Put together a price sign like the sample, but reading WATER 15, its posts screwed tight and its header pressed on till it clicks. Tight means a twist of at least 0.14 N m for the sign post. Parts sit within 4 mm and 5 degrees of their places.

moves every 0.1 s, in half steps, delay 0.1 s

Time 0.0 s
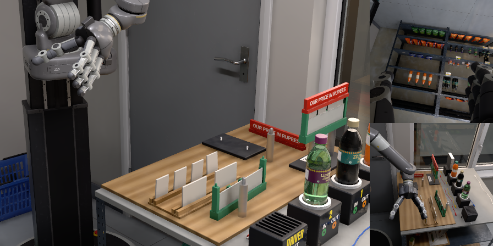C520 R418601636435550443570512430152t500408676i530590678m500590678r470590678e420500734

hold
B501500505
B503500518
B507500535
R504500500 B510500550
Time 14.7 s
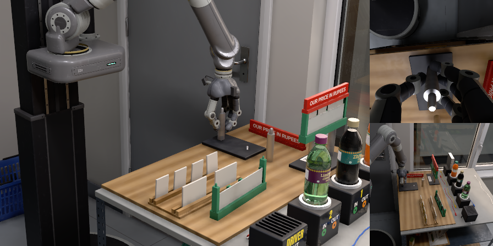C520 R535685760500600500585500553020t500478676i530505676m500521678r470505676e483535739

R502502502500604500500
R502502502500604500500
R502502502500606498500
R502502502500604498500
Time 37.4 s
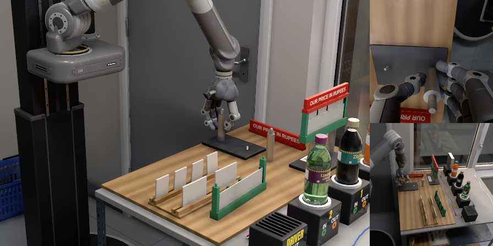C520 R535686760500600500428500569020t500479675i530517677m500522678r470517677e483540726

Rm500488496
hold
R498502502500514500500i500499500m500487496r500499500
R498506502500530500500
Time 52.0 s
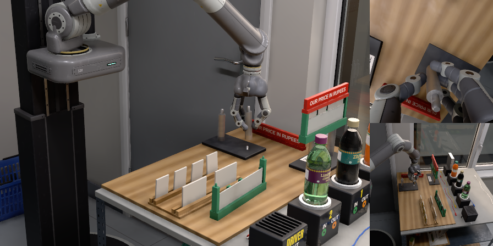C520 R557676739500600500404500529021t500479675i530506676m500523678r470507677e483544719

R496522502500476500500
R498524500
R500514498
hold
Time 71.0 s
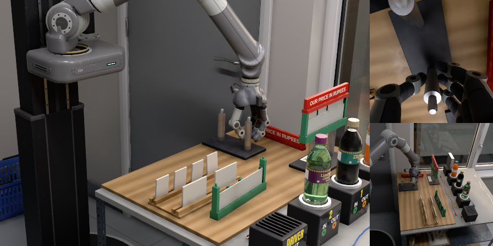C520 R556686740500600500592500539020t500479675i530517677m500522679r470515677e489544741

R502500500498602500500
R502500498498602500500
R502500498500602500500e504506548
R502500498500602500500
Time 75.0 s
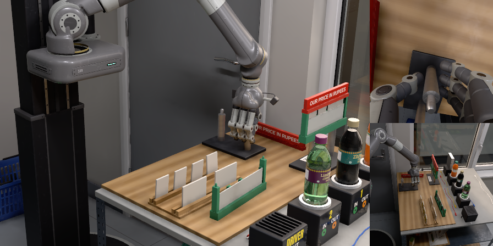C520 R556686740500600500454500411032t500471676i530526678m500526678r470526678e490550770

R500498500500400502500
R500500498500400500500
R500500498502400500500
R500498500502400500500
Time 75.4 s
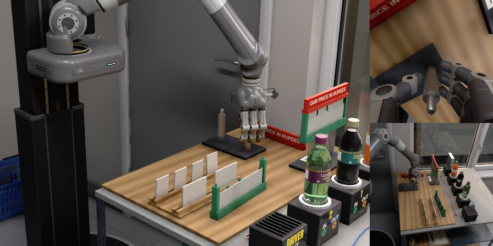C520 R557686740500600499531499405032t500471676i530526678m500526678r470526678e490547761

R498498500500400500500
R498500500500400500500
R500500500500400500500
R500500498500400502500
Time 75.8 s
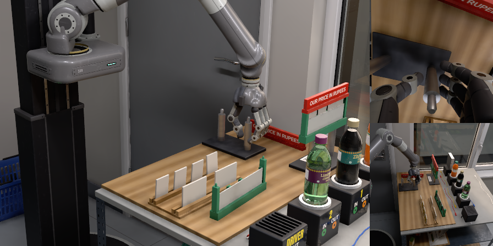C520 R556686740500600500589500455032t500471676i530526678m500526678r470526678e490545751

R500500500500400502500e499500468
R500500500500400500500
R500500500500400500500
R498500500500400500500
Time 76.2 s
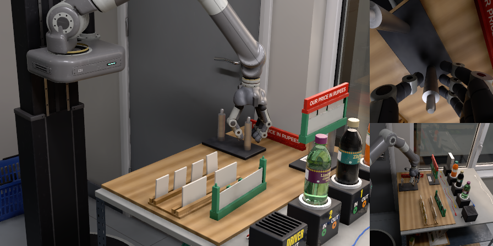C520 R557686740500600499595500531032t500471676i530526678m500526678r470526678e489545743

R500500500500400500500
R500500500500400502500
R500500500500400502500
R500500498500400500500t500505500i500497500m500496500r500497500
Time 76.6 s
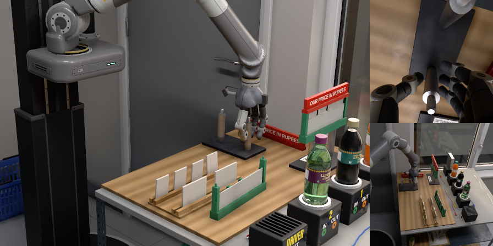C520 R557686740500600499545501589032t500471676i530526678m500526678r470526678e489546734

R498500498500400500500i500496500r500496500
R498500500502398500500t500505500m500496500
R500500502502398500500t500505500i500496500m500496500r500496500
R500500500500406500500i500496500m500496500r500496500
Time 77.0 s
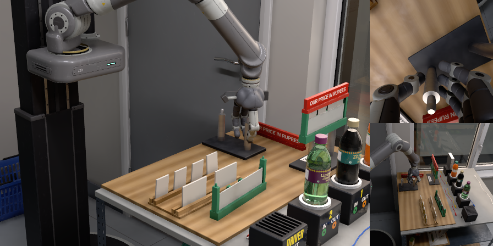C520 R556686740500600500468500595024t500475676i530523678m500523678r470523678e488548726

R500500500500432500500t500503499i500499500m500499500r500499500
R500500500500462500500t500509496i500498499m500496498r500498499
R500500500500484500500t500514494i500496498m500493497r500496498
Rt500514494i500495498r500495498
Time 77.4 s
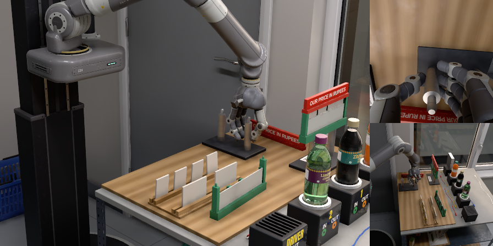C520 R557686740500600500424500565021t500478676i530520678m500522678r470520677e487549721

R498498502500500500500t500514495i500495499m500491498r500495499
Rm500490497
R498498502500504500500
R498502502500516500500i500498500m500489497
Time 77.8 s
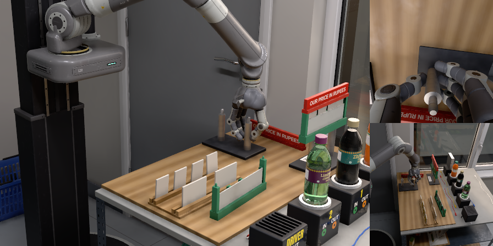C520 R557687739500600500423500564019t500480675i530514676m500523678r470515676e487550721

R496504502500534500500m500488497r500499500
R496504502500566500500
R496504502500594500500
R498504504500604500500
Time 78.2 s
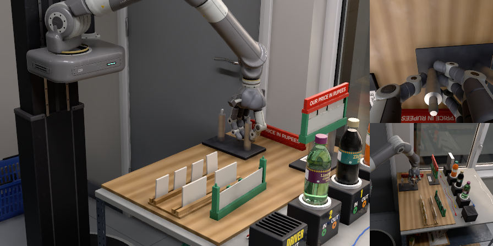C520 R557687739500600500444500583019t500480675i530513676m500523678r470514676e487549723

R498504504500606500500e508492545
R498504504500606500500
R500504504500606500500
R500504504500606500500
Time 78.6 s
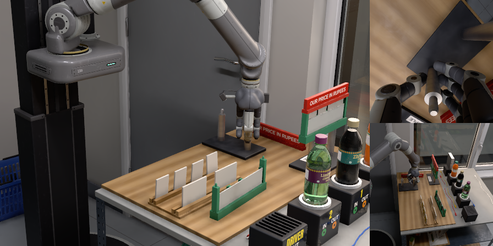C520 R556687739500600500520500598019t500480675i530513676m500523678r470513676e488546731

R502504504498606500500
R502504504498606500500
R504504502500606500500
R504504502500606500500
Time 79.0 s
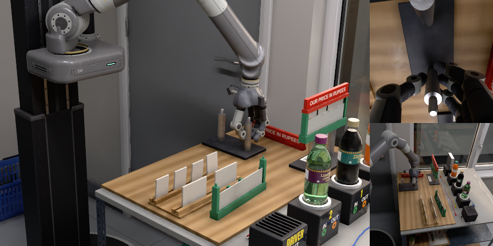C520 R556687740500600500585500553019t500480675i530513676m500523678r470513676e489545740

R504504500500606500500
R504504500500606500500
R504504500498606500500
R504504498498606500500
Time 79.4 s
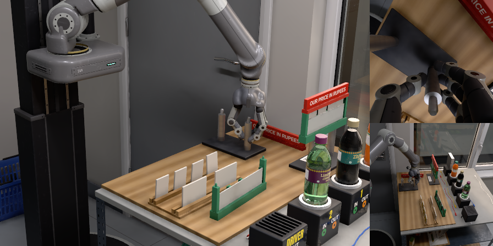C520 R556687740500600500597500476019t500480675i530513676m500523678r470513676e490545748

R504504498498606498500
R504504496500606498500
R502504496500606500500
R502504496500608500500
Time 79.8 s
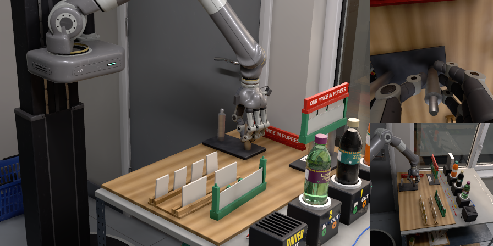C520 R556687740500600500550500413019t500480675i530513676m500523678r470513676e490546758

R501504494498608500500
R499504494498606500500e503522552
R499506494500606500500
R497504494500606500500
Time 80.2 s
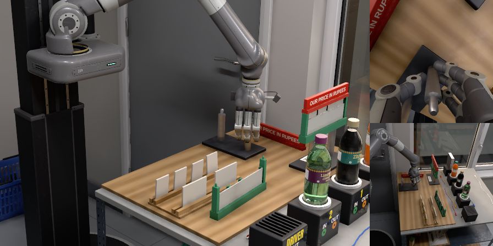C520 R557687740500600500472500404019t500480675i530513676m500523678r470513676e491550768

R497504494500606500500
R496506496500606500500
R496504496498606500500
R496504496498608500500
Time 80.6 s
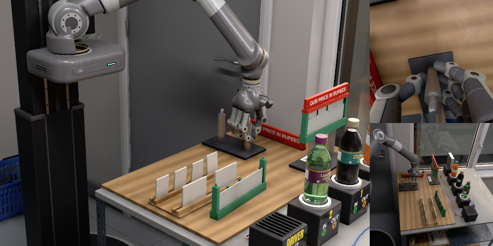C520 R557687740500600500411500454019t500480675i530513676m500523678r470513676e491555777

R496506498500606500500
R496506498500606500500
R496504498500602500500t500512496m500487496
R494504497500574500500
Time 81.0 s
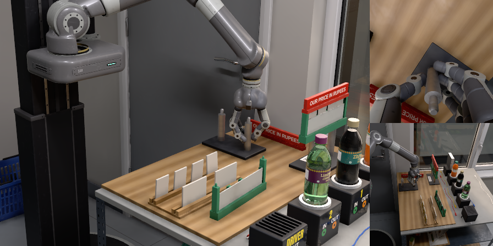C520 R557687740500600500405500532019t500480675i530513676m500523678r470513676e490561786

R493502495500542500500
R491502495500522500500
hold
hold
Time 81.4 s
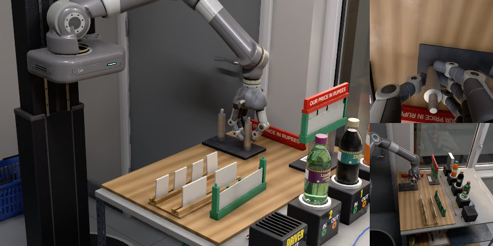C520 R558687741501600500423500564018t500481675i530513676m500522678r470513676e490565789

Rt500509497m500491497
Rt500503499m500497499
Rt500499500i500501500m500501500r500501500
Rt500498500i500502500m500502500r500502500
Rt500498500i500504500m500504500r500504500
Rt500497499i500505500m500504500r500505500
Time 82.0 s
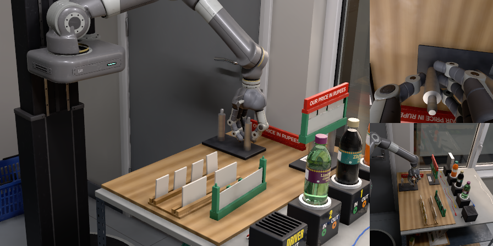C520 R557688740500600500424500565022t500477676i530513676m500523678r470514676e490565790

R500500500t500492500i500511502m500506500r500511502
Rt500491500i500511502m500503500r500510502
Rt500494501i500509502r500509502
Rt500498500i500505501
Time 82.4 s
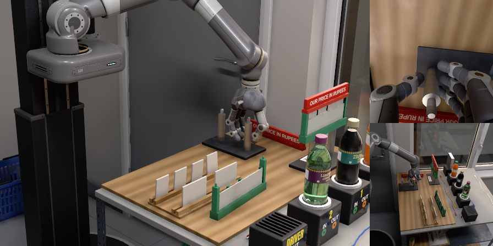C520 R557688740500600500424500565034t500471676i530523677m500528678r470523677e490565790

R500496500i500503500
R500478500i500502500
R500456500r500501500
R500442500
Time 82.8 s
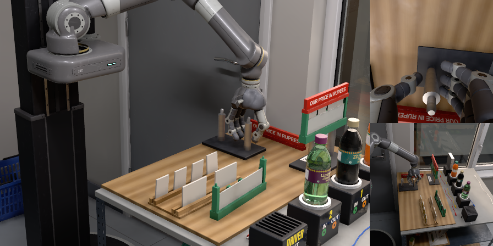C520 R557686740500600500424500565036t500469676i530528678m500528678r470528678e489564790

R498436500e485470509
R500430496498500502500e484468505
R499426490498498504500e488464495
R495426464499498508500
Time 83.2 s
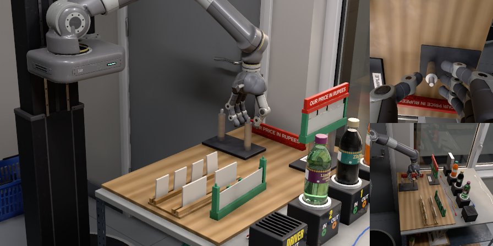C520 R557672740500600499424500565036t500469676i530528678m500528678r470528678e486556791

R492432438497500510500
R491448419497500512500
R488466409497498512500
R487482401497498512500
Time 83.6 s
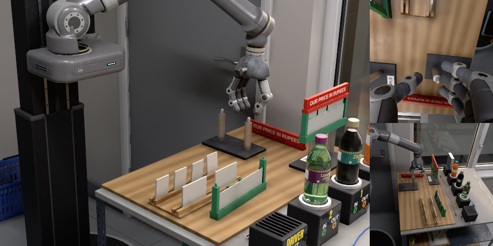C520 R555657728493600498424496565036t500469676i530528678m500528678r470528678e486550784

R485492399497498514500
R485498399495498514500
R487502399495498512500
R485508401497498512500
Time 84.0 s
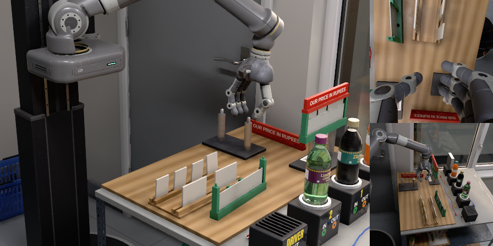C520 R552654705483598495423490564036t500469676i530528678m500528678r470528678e492554770

R485510401497498512500
R485514401495498512500
R485516401495498512500
R487520403497498512500
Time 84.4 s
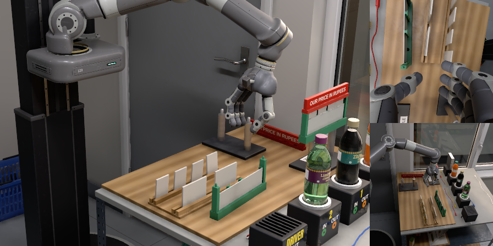C520 R548656682473596492424484563036t500469676i530528678m500528678r470528678e497562753

R488522407497498510500
R487524417497498508500
R488522429497498508500
R491522441497498506500
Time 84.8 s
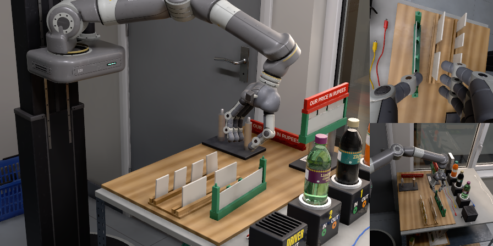C520 R545661662465593490425478562036t500469676i530528678m500528678r470528678e499574734

R494522450498498504500
R497520466498500502500
R498518478498500502500
R499510490
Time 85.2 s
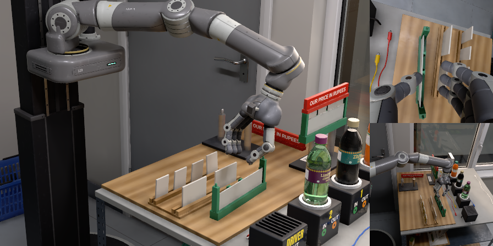C520 R543666651461591488425476562036t500469676i530528678m500528678r470528678e497583722

hold
hold
R498500500
hold
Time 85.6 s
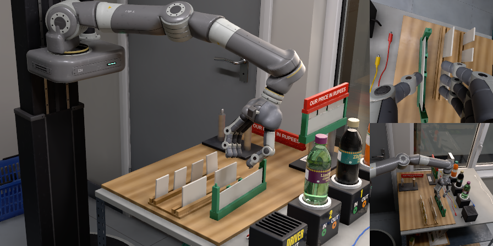C520 R543667650460591488425476562036t500469676i530528678m500528678r470528678e496585720

hold
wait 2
R502514500
R502530500
R502544500
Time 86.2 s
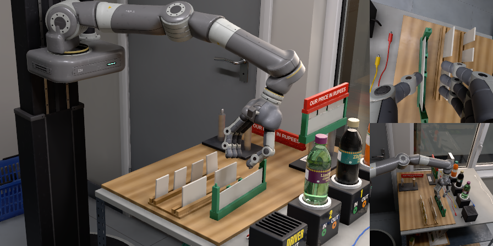C520 R543668650460591488425476562036t500469676i530528678m500528678r470528678e496586720

R502550500500500498500
R500554500
R500552500
R500546500
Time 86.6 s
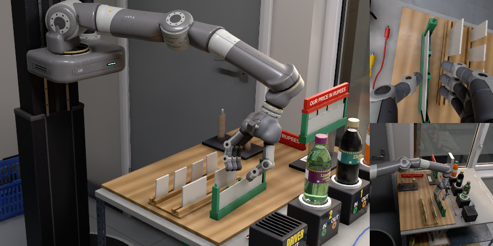C520 R544679650461591488425476562036t500469676i530528678m500528678r470528678e496593718

R500536498
R502526500
R502518500
R500510500
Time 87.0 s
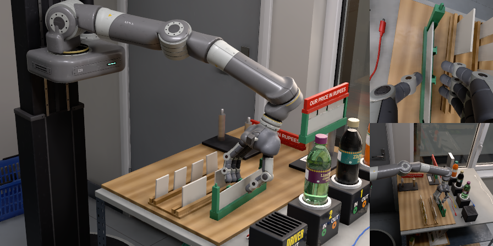C520 R544687650461591488425476562036t500469676i530528678m500528678r470528678e494599715

hold
hold
Rt500504500i500496500m500495500r500496500
Rm500494500r500495500
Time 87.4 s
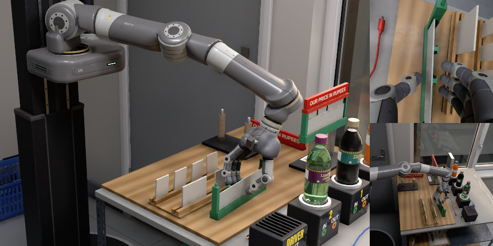C520 R544689650461591488425476562036t500469676i530528678m500528678r470528678e494600715

Rt500504500i500495500r500495500
Rt500504500i500495500m500494500r500495500
Rt500504500i500495500m500494500r500495500
Rt500504500i500495500m500494500r500495500
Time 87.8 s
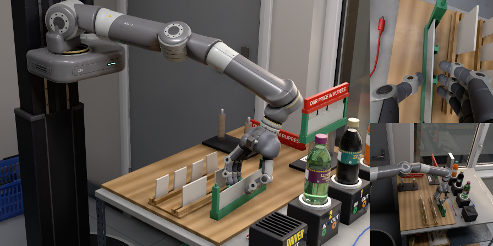C520 R544689650461591488425476562025t500473676i530523678m500522678r470523678e494600715

Rt500504500i500495500m500494500r500495500
Rt500504500i500495500m500494500r500495500
Rt500504500i500495500m500494499r500495500
Rt500504500i500495500m500499499r500495500
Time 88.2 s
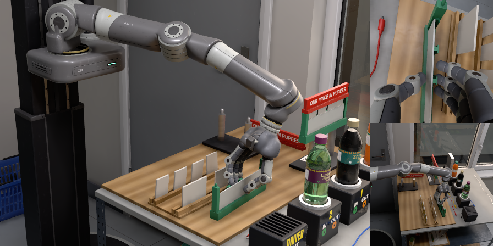C520 R544689650461591488425476562014t500478675i530517678m500516679r470517678e494600715

Rt500504500i500495500r500495500
Rt500499500i500495500m500501500r500495500
Ri500495500r500495500
Ri500495500r500495500
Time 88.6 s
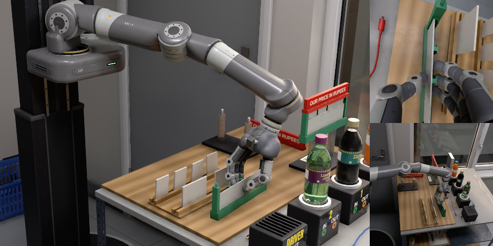C520 R544689650461591488425476562011t500481676i530512678m500515678r470512678e494600715

Rt500503499i500500499m500499499r500500499
Rt500507498i500499499m500497499r500499499
Rt500510497i500498498m500495498r500498498
Rt500509497m500495498
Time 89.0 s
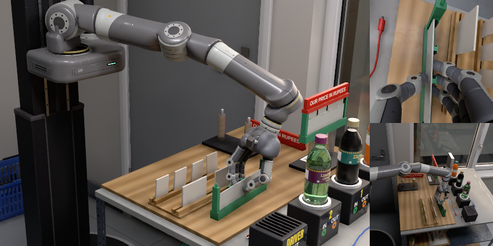C520 R544689650461591488425476562010t500481675i530509677m500515678r470509677e494600715

R500496500i500497499m500494498
R500484500r500498500
R500468500
R500456500m500493498
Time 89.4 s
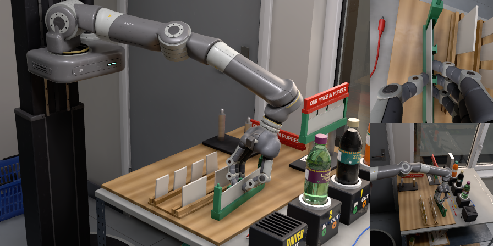C520 R544688649461591488425476562008t500484675i530508677m500515678r470507676e494599715

R500452502r500498499
R500458500
R498468500
R498482500
